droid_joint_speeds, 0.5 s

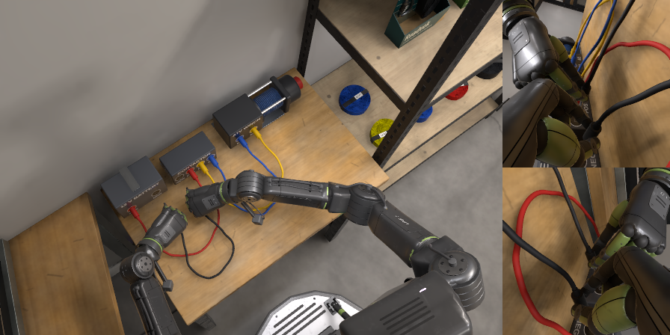R joints 51 7 -57 72 50 -45 -57, 596 93 51, 60 7 -80, -4 100 6, 2, tips 17 35 124, 16 59 126, 6 45 63, -10 43 56, -22 42 51. L joints 31 27 -19 80 79 -61 -96, 594 173 49, 60 -19 -78, 3 98 -21, 3, tips 15 -34 124, 16 -60 125, 7 -45 62, -10 -43 56, -22 -42 51. Torso joints 467. Base. Camera 175 210 1408, 28 -21 -94, -58 -81 1

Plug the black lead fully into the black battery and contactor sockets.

[0.00, -0.01, 0.00, -0.02, 0.01, 0.01, -0.02, 1.00, -0.006, -0.029, 0.016, -0.008, 0.029, 0.018, 0.000, 0.000, 0.000, 0.000, 0.000, 0.000, 0.000, 0.000, 0.000, 0.00, -0.01, 0.00, -0.02, 0.01, 0.00, -0.02, 1.00, 0.000, 0.000, 0.000, 0.000, 0.000, 0.000, 0.000, 0.000, 0.000, 0.000, 0.000, 0.000, 0.000, 0.000, 0.000, 0.000, 0.000, 0.000, 0.000]
